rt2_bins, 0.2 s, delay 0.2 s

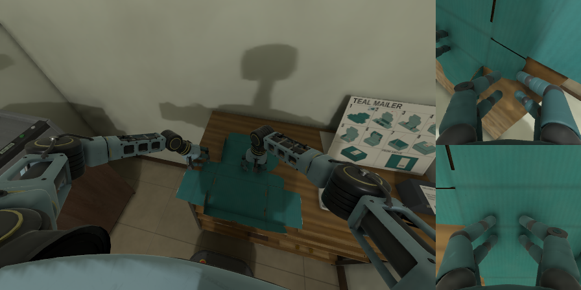R 533 -47 878, 0 0 -100, -1 100 0, 36, tips 19 -27 131, 19 25 131, -19 25 131, -19 -26 131. L 516 182 885, 27 -44 -85, -30 80 -51, 22, tips 18 20 130, 19 -18 131, -19 -18 131, -19 18 131. Base. Camera 120 23 1546, 59 14 -79, 23 -97 0

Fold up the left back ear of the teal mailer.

0 128 128 128 128 128 128 155 128 128 128 128 128 128 128 128 128 128 129 128 128 127 135 125 127 127 226 129 126 128 128 128 128 128 128 128 128 128 128 128 128 128
